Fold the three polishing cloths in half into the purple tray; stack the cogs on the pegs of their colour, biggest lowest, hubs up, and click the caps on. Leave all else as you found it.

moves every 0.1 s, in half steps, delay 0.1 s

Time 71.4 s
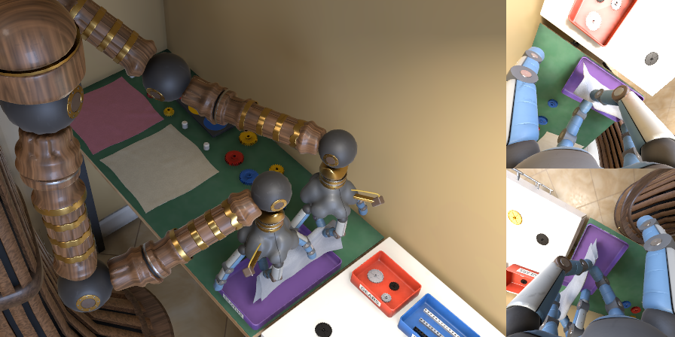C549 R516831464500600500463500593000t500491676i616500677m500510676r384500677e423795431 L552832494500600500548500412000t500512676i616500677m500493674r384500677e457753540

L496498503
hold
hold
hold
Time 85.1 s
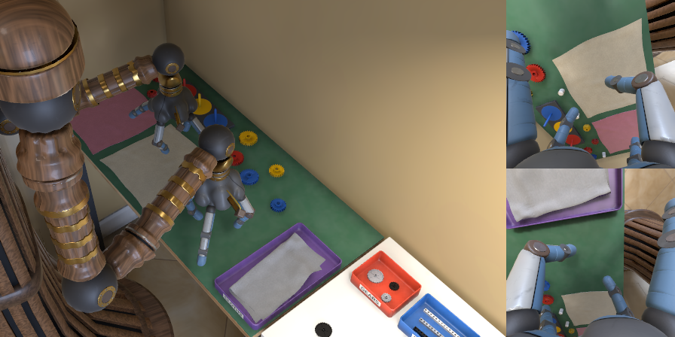C549 R487848513500600500402500522080t500450679i646500658m500550679r354500658e426795430 L454848584501600500448500414080t500550679i644500660m500450679r354500658e357795552

R483510536500468500500 L453512524500528500500
R485510537502468501500 L454512522500526500500
R485510535503470499500 L453512524502526501500
R484510534501470498500 L455510525502526501500
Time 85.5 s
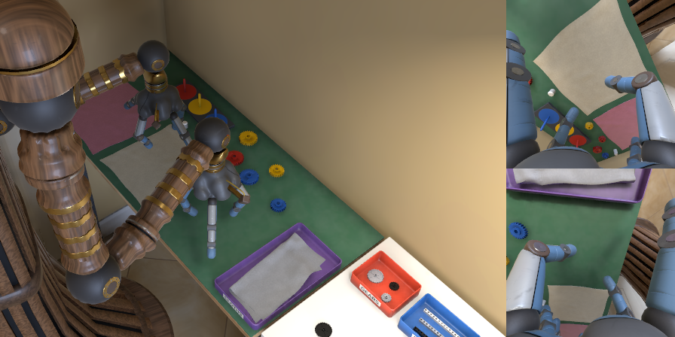C549 R484850521499600500400499497080t500450679i646500658m500550679r354500658e427795435 L444851590501600499431500428080t500550679i644500660m500450679r354500658e350794549

R483510536500468500500 L455510525500528500500
R483512536500468500500 L456512523500528500500
R483512536501470498500 L459514520502526501500
R477514538501476498500 L465516517502520501500
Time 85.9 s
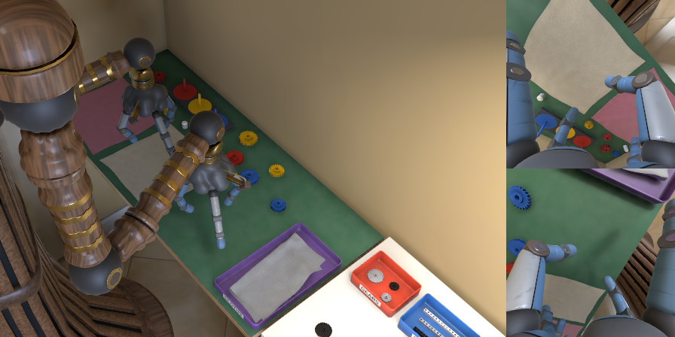C549 R480853530500600500404500472080t500450679i646500658m500550679r354500658e427796441 L434853595501600499417500445080t500550679i644500660m500450679r354500658e343792547

R471518542502480501500 L472520513500514500500
R466522548502486501500 L480522508500508500500
R462526551500492500500 L487526505
R460528552501494498500 L491528500
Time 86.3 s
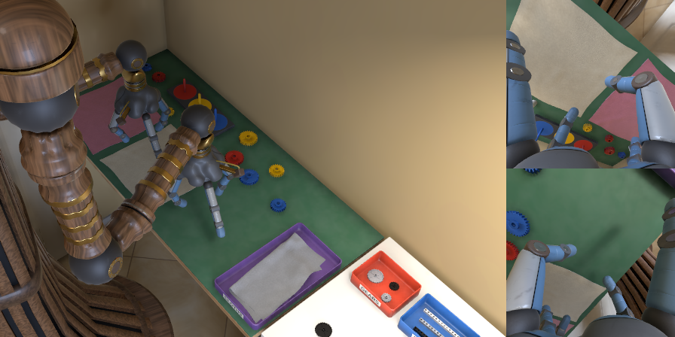C549 R474858540500600500409499460080t500450679i646500658m500550679r354500658e426796447 L429858598500600499412500453080t500550679i644500660m500450679r354500658e339791547

R459528553501494498500 L494528499
R457528553500494500500 L496528500
R458528551502496501500 L496528500
R461526548503496499500 L496526500
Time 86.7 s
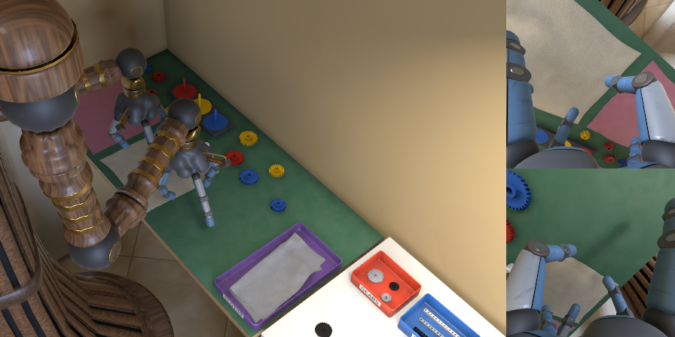C549 R465865552500600499410499455080t500450679i646500658m500550679r354500658e424796456 L428865599500600499412500453080t500550679i644500660m500450679r354500658e338791546

R467522542503496499500 L496522500
R474516532502496501500 L496516498
R482510520 L499510497
R489504508 L499504497
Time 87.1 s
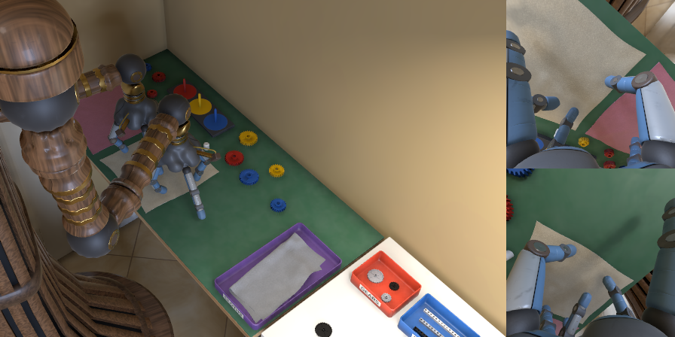C549 R458869561500600500412499453080t500450679i646500658m500550679r354500658e423796463 L427870599500600499412500453080t500550679i644500660m500450679r354500658e338791546

hold
hold
hold
hold
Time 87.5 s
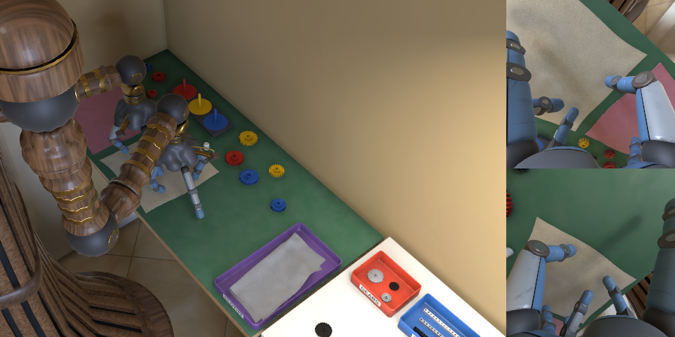C549 R457870562500600500412500453080t500450679i646500658m500550679r354500658e422796464 L427870599500600500412500453080t500550679i644500660m500450679r354500658e338791546

hold
R502498496
L500500496
R500500496
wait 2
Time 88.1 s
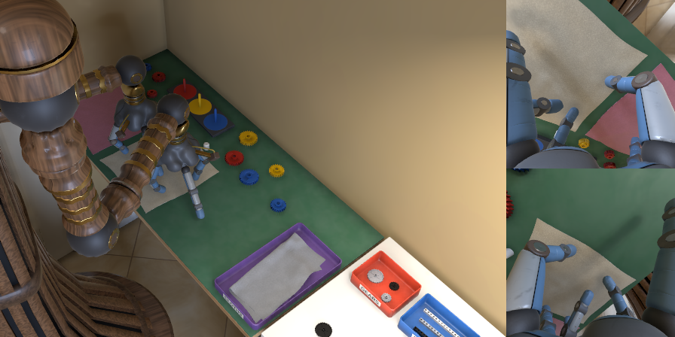C549 R458870561500600500412500453080t500450679i646500658m500550679r354500658e422796463 L427870599500600500412500453080t500550679i644500660m500450679r354500658e338791546

hold
R500502500 L499500497
R500506500 L500504496
R501508498499498497500 L500506496
R501508498 L499504497
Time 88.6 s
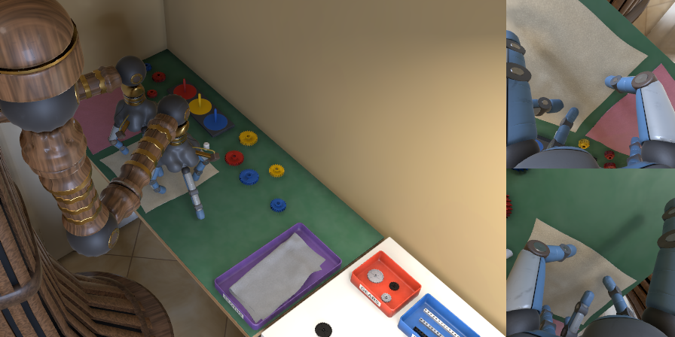C549 R458871561500600500412500453080t500450679i646500658m500550679r354500658e422796464 L427871598500600499412500453080t500550679i644500660m500450679r354500658e338791546

hold
hold
L499498497502500501500
hold
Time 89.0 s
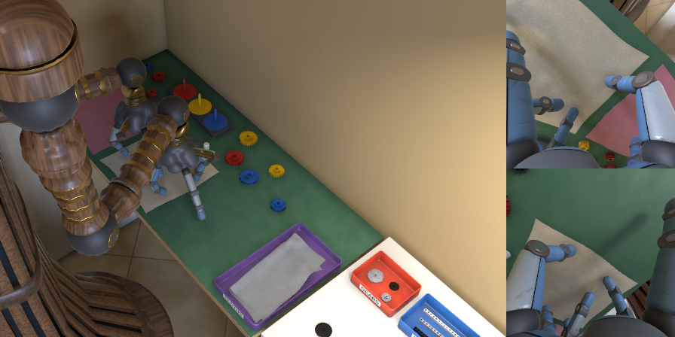C549 R458872562501600500412500452080t500450679i646500658m500550679r354500658e422796464 L427872598500600500412500453080t500550679i644500660m500450679r354500658e338791546

hold
hold
R499502497 L499500497
R499504497 L499502497
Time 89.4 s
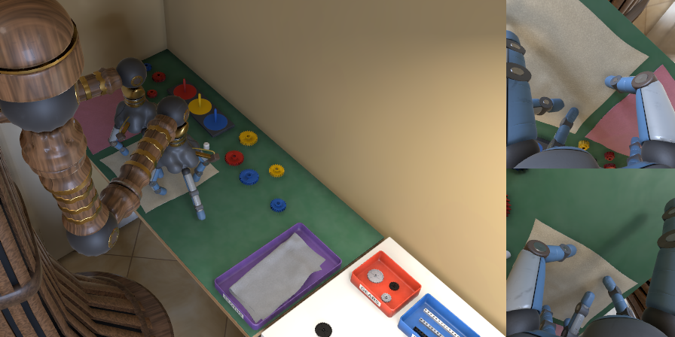C549 R458872562501600500412500452080t500450679i646500658m500550679r354500658e422796464 L427872598500600500412500453080t500550679i644500660m500450679r354500658e338791546

R501504498 L499504497
R500502500
R498502499 L499502497
Rm499499500 L499504497
hold
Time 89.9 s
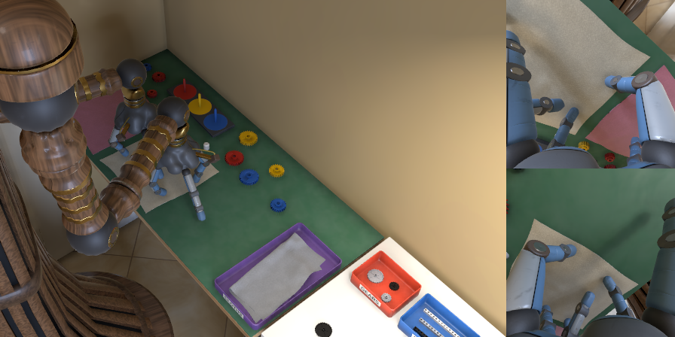C549 R458873562500600499412500452080t500451679i646500658m501550679r354500658e422796464 L427873598500600500412500453080t500550679i644500660m500450679r354500658e338791546

hold
hold
R500504500
hold
R499502497
hold
Rt500499500
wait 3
R500502500t500504500m499495500 Lt500495500i502500498m500505500
hold
Rt500505500m500495500 Lt500494500
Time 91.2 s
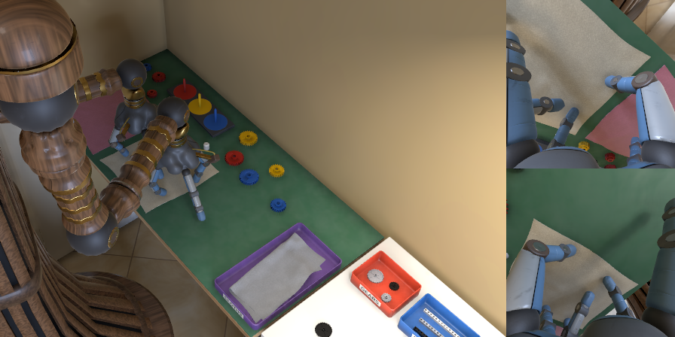C549 R458873561500600499412500452080t500451679i646500658m500550679r354500658e422796464 L427873598500600500412500453079t500550679i643500660m500451679r354500658e338791546

Rt500505500m500502500 Lt500494500m500501500
Rt500505500 L498502499t500497500
R497504496t500506500 L498502499t500494498m500508498r501500501
Rt500503499m500495499 Lt500490496i499500501m500516495r507500506
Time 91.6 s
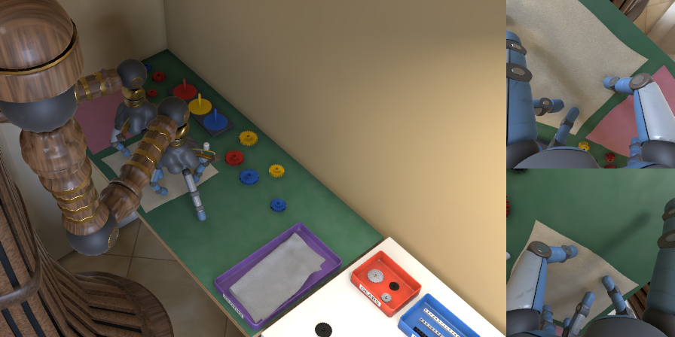C549 R458873562501600500412501452075t500454679i646500658m500549679r354500658e422796464 L427873598500600500412500453074t500545680i642500661m500451679r354500658e338791546

Rt500508497i494500505m500487497r503500503 Lt500487495i495500504m500520493
Rt500513495i492500506m500481494r507500506 Lt500490496i492500506m500515495r508500506
Rt500512496i492500506m500483495r509500508 Lt500493498i491500506m500509497r508500506
R499498497500500500500t500509497i492500506m500488496r508500506 Lt500507504i509500493m500490506r493500494
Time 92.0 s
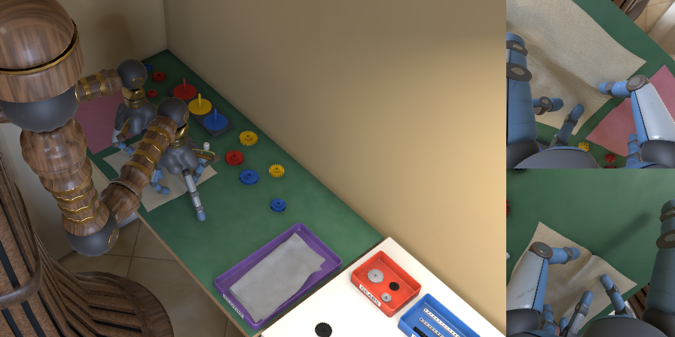C549 R458873562501600500412501452058t500461677i641500661m500538676r357500661e422796464 L427873598500600500412500453043t500533675i637500665m500470673r361500663e338791546

Rt500506499i492500505m500493499r509500507 Lt500505505m500493507
Rt500505499i492500505m500495499r506500504 Lt500503504m500495505
Rt500504500i492500505m500496500r502500502 Lt500498501m500502501
Rt500504500i493500504m500496500 Lt500495500m500504500
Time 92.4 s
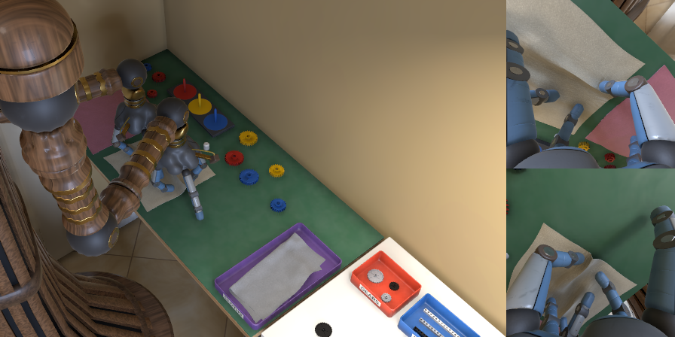C549 R458873561501600500412501452035t500471674i631500668m500526673r370500670e422796464 L427873598500600500412500453050t500535679i644500659m500466678r355500658e338791546

Rt500503500i493500504m500496500r499500499 Lt500495500
Rt500504499i493500504m500496499r501500501 Lt500495500m500505500
Rt500494504i521500486m500509506r483500487 Lt500499500m500505500
Rt500495505m500507507 Lm500505500
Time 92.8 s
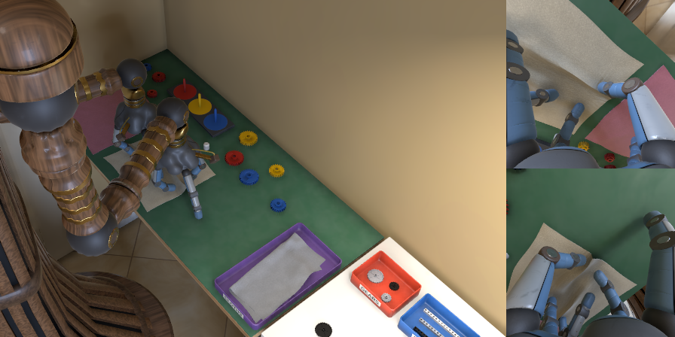C549 R458873561501600500412501452026t500476674i623500673m500521672r371500671e422796464 L427873598499600500412499453044t500532679i645500659m500469679r354500658e338791546

Rt500497504 Lm500505500
R498502499t500502502m500498502 Lm500505500
R499506497t500504501m500497501 Lm500506500
R499506497t500505500m500496500 L499504497m500506499
